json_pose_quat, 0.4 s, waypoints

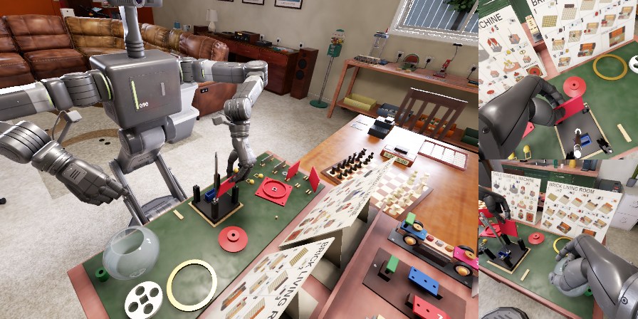R 412 -293 240, -4 55 -84, 100 8 1, 14, tips 15 26 124, 15 68 126, 6 43 74, -10 41 66, -21 39 59. L 539 1 190, -20 -32 -93, -98 2 20, 0, tips 15 -38 124, 23 -54 125, 6 -52 125, -10 -43 56, -22 -41 51. Base. Camera 918 -409 680, -53 61 -59, 72 69 7
{"right": {"position": [0.412, -0.293, 0.240], "rotation": [0.209, -0.648, -0.706, -0.196], "gripper": 0.014, "thumb": [0.015, 0.026, 0.124], "index": [0.015, 0.068, 0.126], "middle": [0.006, 0.043, 0.074], "ring": [-0.010, 0.041, 0.066], "little": [-0.021, 0.039, 0.059]}, "left": {"position": [0.539, 0.001, 0.190], "rotation": [0.189, 0.700, -0.687, 0.043], "gripper": 0.000, "thumb": [0.015, -0.038, 0.124], "index": [0.023, -0.054, 0.125], "middle": [0.006, -0.052, 0.125], "ring": [-0.010, -0.043, 0.056], "little": [-0.022, -0.041, 0.051]}, "base": [0.000, 0.000, 0.000]}

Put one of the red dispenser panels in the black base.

{"right": {"position": [0.412, -0.292, 0.240], "gripper": 0.016, "ring": [-0.010, 0.041, 0.065], "little": [-0.021, 0.040, 0.058]}, "left": {"position": [0.541, -0.001, 0.184], "rotation": [0.195, 0.677, -0.708, 0.049], "thumb": [0.015, -0.054, 0.118], "index": [0.022, -0.046, 0.122], "middle": [0.005, -0.044, 0.120], "little": [-0.022, -0.041, 0.050]}}
